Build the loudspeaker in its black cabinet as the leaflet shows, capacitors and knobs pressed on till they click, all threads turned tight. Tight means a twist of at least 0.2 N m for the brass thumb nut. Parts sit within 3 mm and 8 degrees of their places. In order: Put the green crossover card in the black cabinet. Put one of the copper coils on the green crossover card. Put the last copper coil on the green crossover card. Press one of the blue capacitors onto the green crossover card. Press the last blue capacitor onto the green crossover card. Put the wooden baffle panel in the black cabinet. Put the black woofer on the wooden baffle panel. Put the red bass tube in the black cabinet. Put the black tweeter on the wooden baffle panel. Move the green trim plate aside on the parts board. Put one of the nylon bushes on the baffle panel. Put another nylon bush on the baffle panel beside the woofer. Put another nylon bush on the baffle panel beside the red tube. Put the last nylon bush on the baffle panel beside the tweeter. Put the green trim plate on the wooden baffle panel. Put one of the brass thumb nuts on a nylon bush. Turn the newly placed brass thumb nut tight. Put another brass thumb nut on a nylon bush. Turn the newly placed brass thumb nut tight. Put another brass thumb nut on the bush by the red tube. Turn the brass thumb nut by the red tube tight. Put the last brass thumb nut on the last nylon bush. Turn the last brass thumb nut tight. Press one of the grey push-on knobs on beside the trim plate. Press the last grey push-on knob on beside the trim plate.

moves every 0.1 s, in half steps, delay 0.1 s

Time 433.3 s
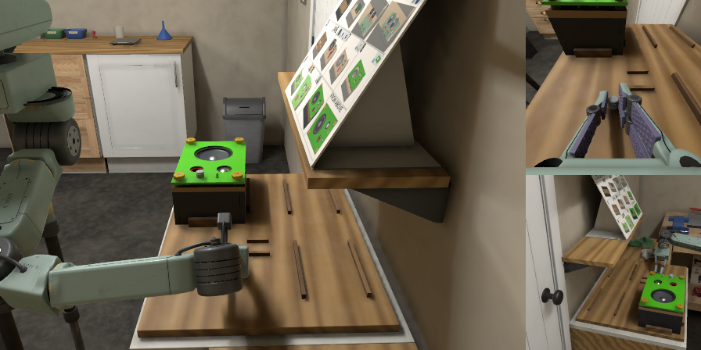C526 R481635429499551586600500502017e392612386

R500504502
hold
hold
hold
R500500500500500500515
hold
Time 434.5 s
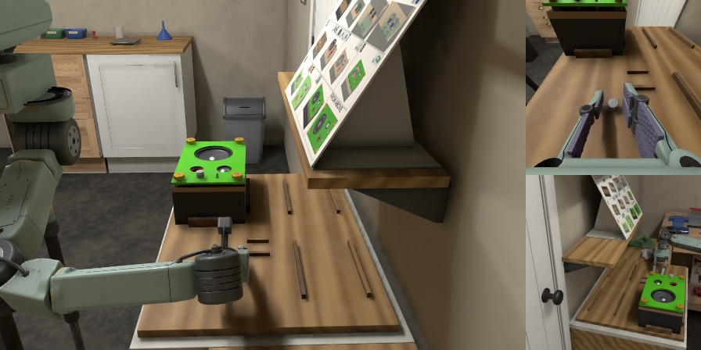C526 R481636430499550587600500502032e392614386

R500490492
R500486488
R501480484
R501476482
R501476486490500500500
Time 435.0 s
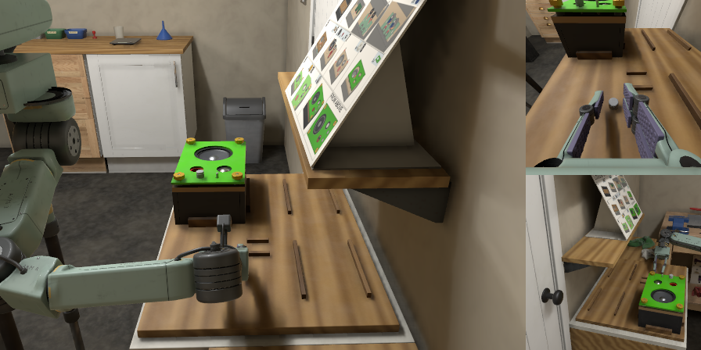C526 R481633427499550587600500502032e392612386

R500480496474500499500
R500484504456498498500
R498490508444498498500
R498496512434498497500
R499502516432500497500
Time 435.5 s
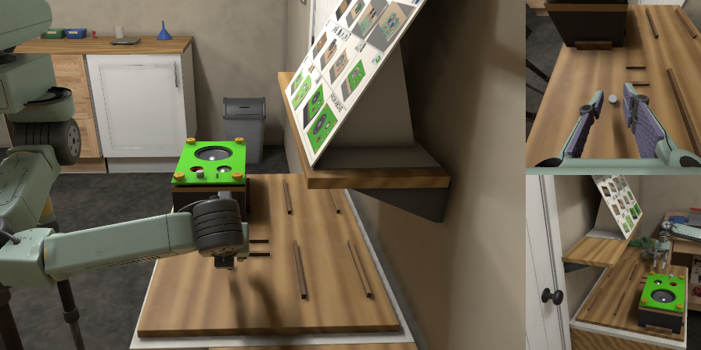C526 R481628426498573569600500503032e393599383

R501504516432498497500
R501508514434498499500
R498508512440500498496
R498508510448500498500
R500506504466500499500
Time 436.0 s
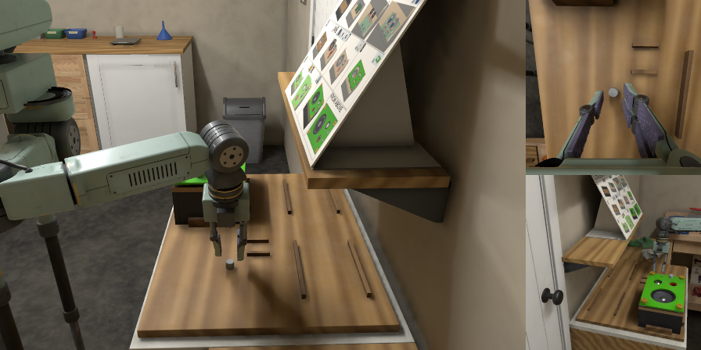C526 R480630430500599511600500504029e400572386

R502506502
R500506500498500500500
hold
R500502500
R500502500
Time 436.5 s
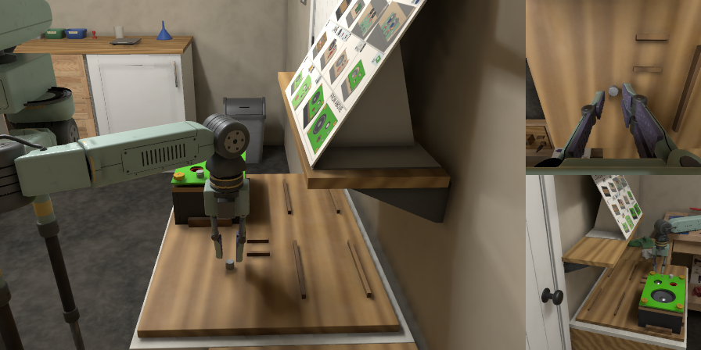C526 R480631431500600500600500504028e401570387

hold
hold
hold
R500518500
R500534500
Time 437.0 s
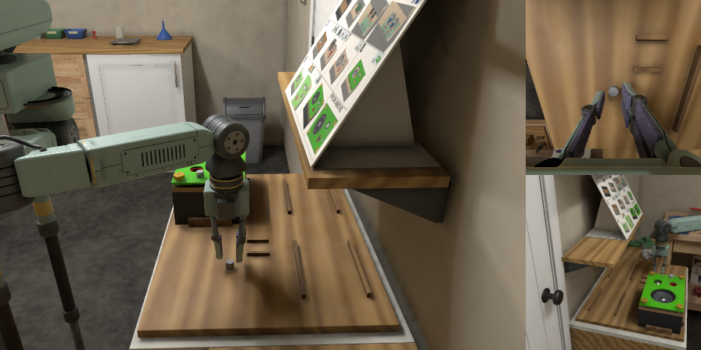C526 R480632431500600500600500504028e401570387

R500536500
R500524500
R500512502
hold
hold
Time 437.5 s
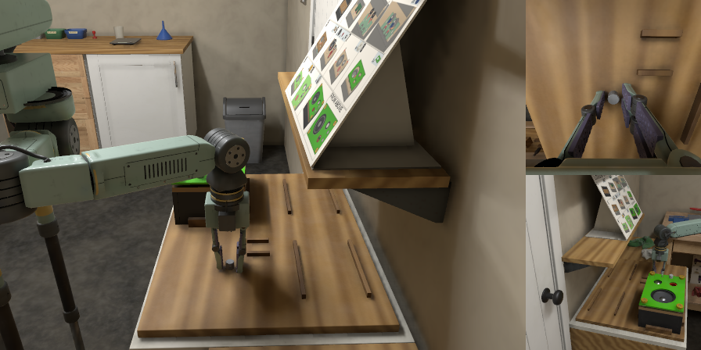C526 R480638431500600500600500504028e402573386

R500500498500500500472
hold
R500500500
hold
hold
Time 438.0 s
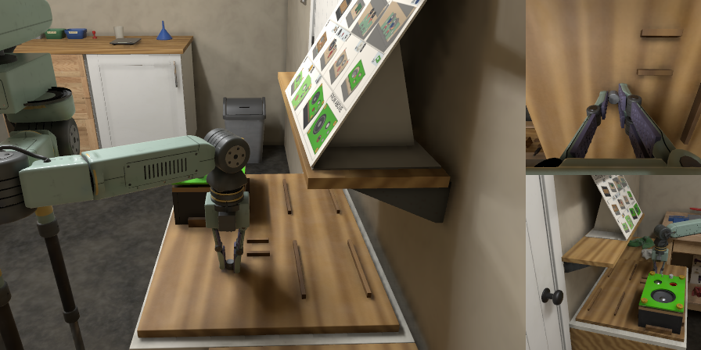C526 R480638431500600500600500504016e402573386

hold
R500496500
R498472504
R498444508
R495420520
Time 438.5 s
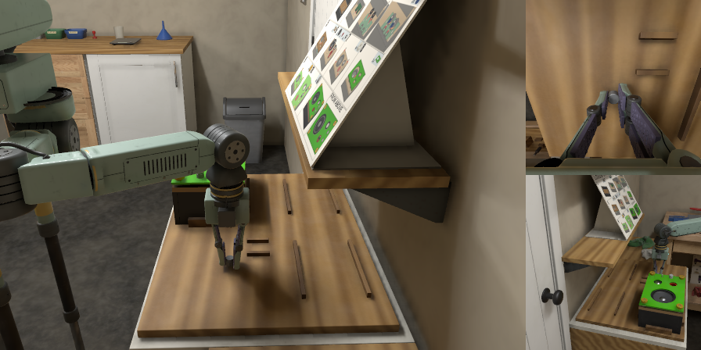C526 R480635431500600500600500504016e402572386

R491406534
R490404550
R486410563
R483428575e523448527
R481442587
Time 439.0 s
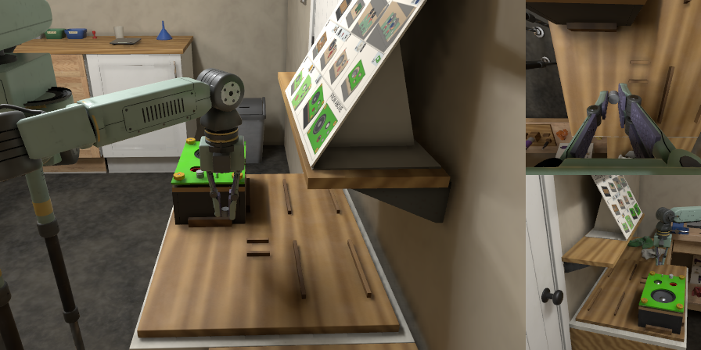C526 R478611443501600500600499504016e404560390

R480456597e545478526
R478468601e557498524
R478482599e557494528
R480490593e557498530
R485504569e553520520
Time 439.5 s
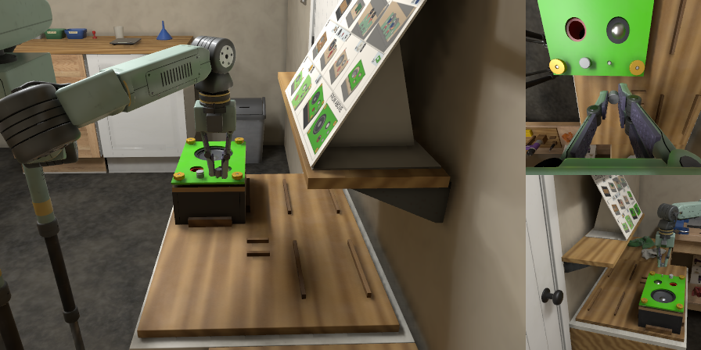C526 R472602469500600500600500504016e415553398

R492514542e538526510
R497514518
hold
hold
hold
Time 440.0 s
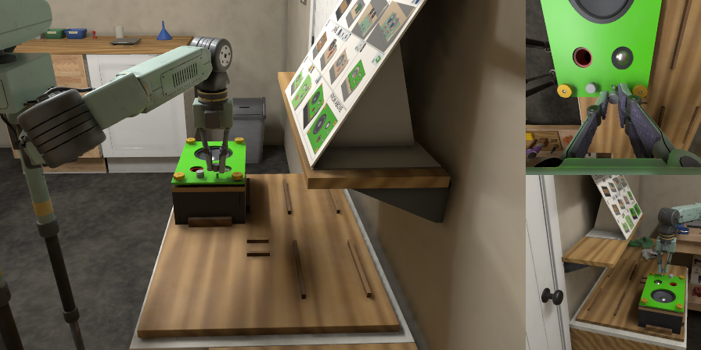C526 R470604477500600500600500504016e423556401

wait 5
R500502506
R500506512
R500508512
R500508506
R500508502
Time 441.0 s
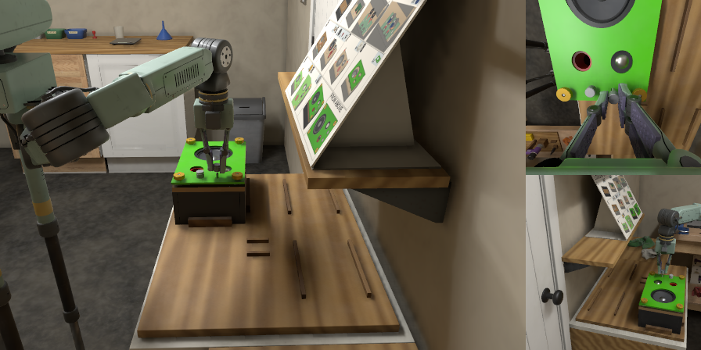C526 R470605478500600500600500504016e424556402

R500506500
R500506500
R498506500
R498508500
R500506500
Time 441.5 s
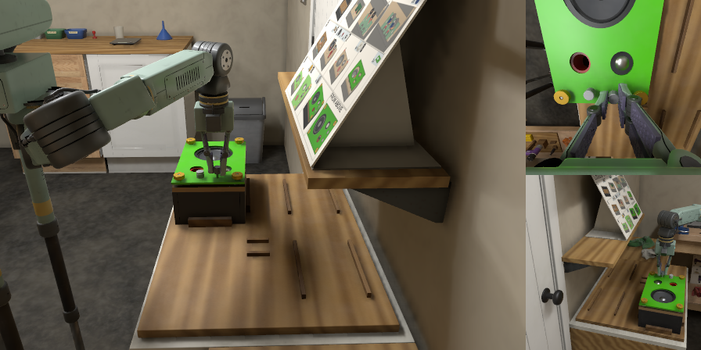C526 R470607479500600500600500504016e425557401

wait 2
R500500500
hold
R500502500
R500506500
R500510500
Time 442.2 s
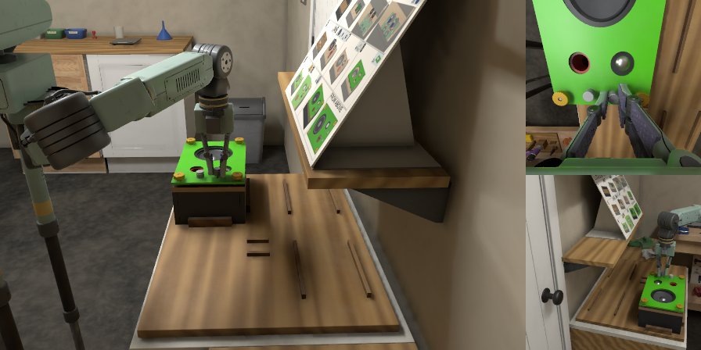C526 R470608479500600500600500504016e425557401

R500510500
R500508500
R500510500
R500514500
R500516500
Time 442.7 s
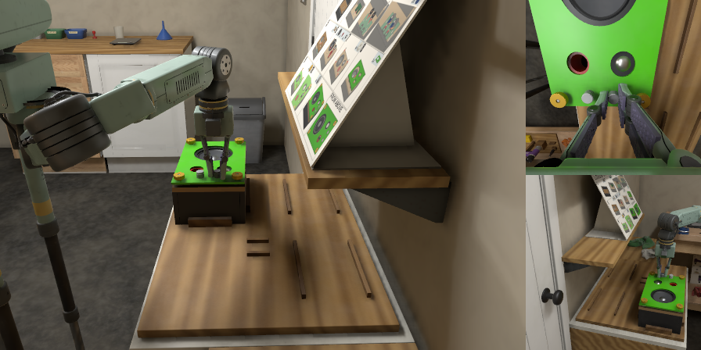C526 R470609479500600500600500504016e425558401

hold
R502510500
R500504500
R500498500
R500494500
hold
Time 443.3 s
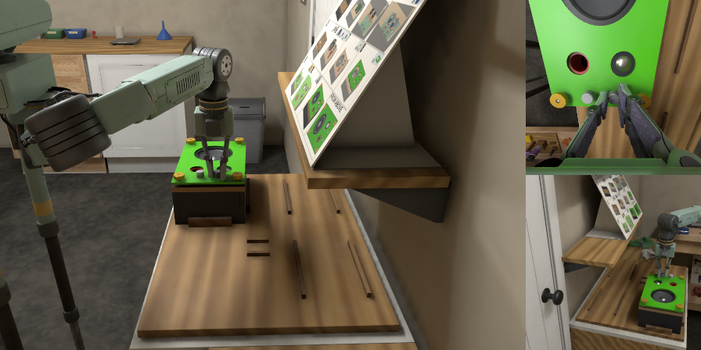C526 R470609479500600500600500504016e425558401

R500492500
hold
hold
R500496500
R500498500500500498510
R500498500500500500509
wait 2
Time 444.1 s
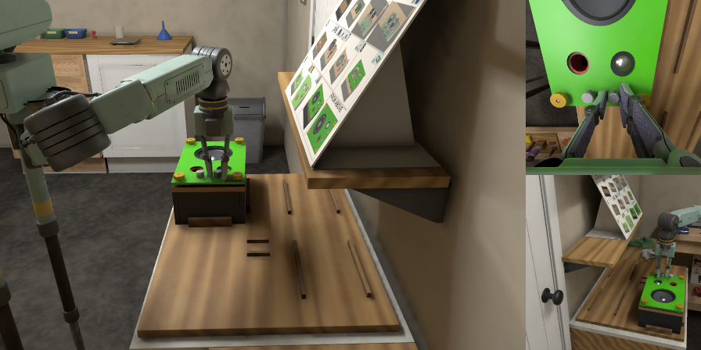C526 R470609479500600500600500504024e425558401

R500498500
R500482500
R496460500
R480444499
R462434498
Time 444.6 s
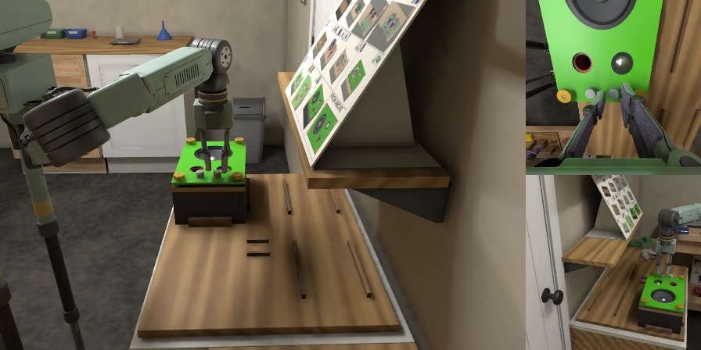C526 R470603479500600500600500504025e425556402

R450434498
R446438498500500500540
R452454498500500500540
R460466498498500502540
R478482499498500502540
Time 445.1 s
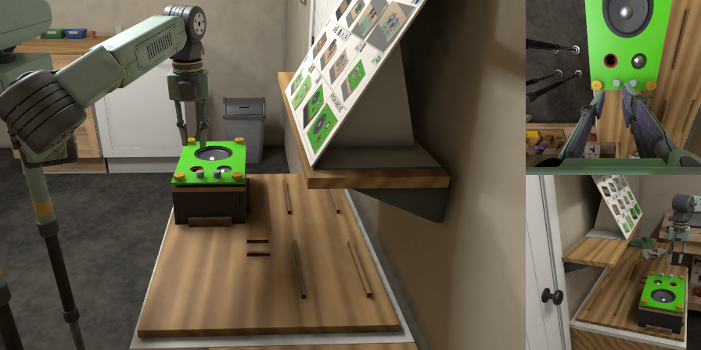C526 R457588478501600500600499504032e417550400

R492494500500500502534
hold
hold
hold
hold
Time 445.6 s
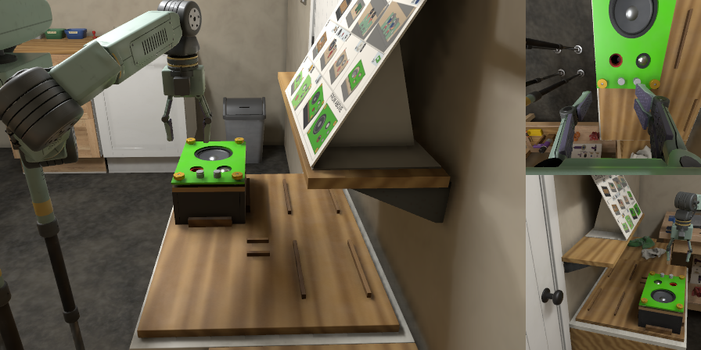C526 R455587478500600500600500504070e416549400

hold
hold
hold
hold
hold
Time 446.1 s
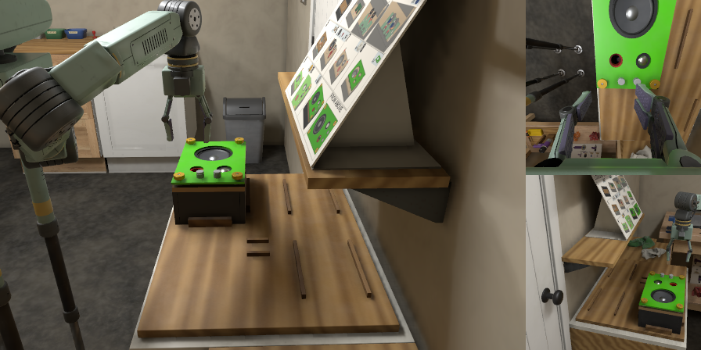C526 R455587478500600500600500504070e416549400

hold
hold
hold
hold
hold
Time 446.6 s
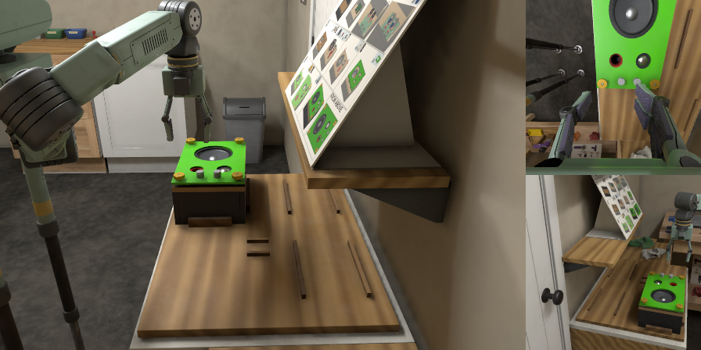C526 R455587478500600500600500504070e416549400

done
